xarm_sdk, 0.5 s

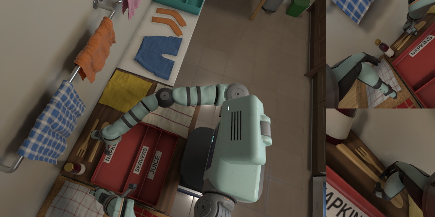R 642 92 39, 0 0 -100, 100 0 0, 4, tips 15 26 90, 15 49 92, 5 37 55. L 470 307 195, 0 0 -100, -100 0 0, 81, tips 13 10 103, 18 -89 104, 3 -89 105. Base. Camera 332 213 1024, 4 -38 -92, -95 -31 8
right.set_servo_cartesian([641.7, 92.2, 39.2, -180.0, -0.1, 90.0])
right.set_gripper_position(41)
right.move_thumb(14.6, 26.3, 90.2)
right.move_index(15.3, 48.7, 91.5)
right.move_middle(5.1, 36.8, 54.7)
left.set_servo_cartesian([469.9, 306.8, 194.7, 179.9, -0.1, -89.9])
left.set_gripper_position(850)
left.move_thumb(12.7, 10.3, 103.3)
left.move_index(17.8, -89.0, 104.3)
left.move_middle(3.4, -89.5, 105.3)
base.move(0.0, 0.0, 0.0)

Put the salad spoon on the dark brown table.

right.set_servo_cartesian([641.5, 92.2, 59.6, -180.3, 0.3, 90.0])
right.set_gripper_position(6)
right.move_thumb(15.4, 29.4, 88.3)
right.move_index(15.8, 45.3, 90.0)
right.move_middle(5.0, 36.8, 54.6)
left.set_servo_cartesian([469.7, 306.9, 194.7, 179.9, -0.1, -89.9])
base.move(0.0, -0.1, 0.0)
